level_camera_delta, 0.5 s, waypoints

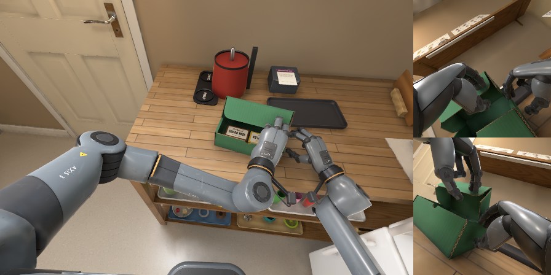R 281 528 386, -39 59 71, -5 -78 62, 35, tips 17 21 124, 26 73 125, 6 73 125, -13 40 66. L 209 454 363, 32 57 76, -24 82 -52, 33, tips 17 -23 124, 26 -71 125, 6 -74 124, -13 -40 66. Base. Head 2 52. Camera 591, 0 79 62, 100 0 0

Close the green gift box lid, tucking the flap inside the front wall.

R500506500499500500486t500500500i499491498m500500500r500501499 L499504500500500500499t500501500i500500500m500502501r500500500 B500500500
